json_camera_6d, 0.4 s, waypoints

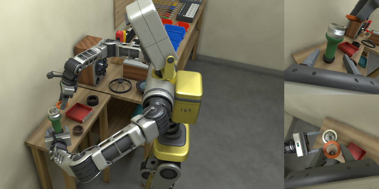R -381 41 1383, -37 79 49, -31 -60 74, 55. L -409 172 1400, -30 -40 87, 95 -15 26, 76. Base. Camera 1960, 4 -78 -62
{"right": {"position": [-0.381, 0.041, 1.383], "rotation": [-0.878, -0.120, -0.464, -0.310, -0.597, 0.740], "gripper": 0.055}, "left": {"position": [-0.409, 0.172, 1.400], "rotation": [-0.030, -0.905, -0.425, 0.954, -0.154, 0.259], "gripper": 0.076}, "base": [0.000, 0.000, 0.000]}

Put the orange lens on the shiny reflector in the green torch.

{"right": {"position": [-0.400, 0.044, 1.377], "rotation": [-0.878, -0.120, -0.464, -0.310, -0.597, 0.740], "gripper": 0.051}, "left": {"position": [-0.409, 0.172, 1.400], "rotation": [-0.030, -0.905, -0.425, 0.954, -0.154, 0.259], "gripper": 0.076}, "base": [0.000, 0.000, 0.000]}
